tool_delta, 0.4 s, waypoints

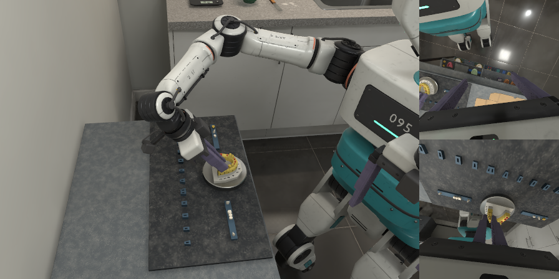R 48 639 565, 56 82 13, -24 1 97, 13. L 319 491 293, 0 100 0, 51 0 -86, 128. Camera 1584, 2 70 72, 100 -3 0

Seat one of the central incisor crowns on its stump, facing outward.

R501443504508500512500 L500500500
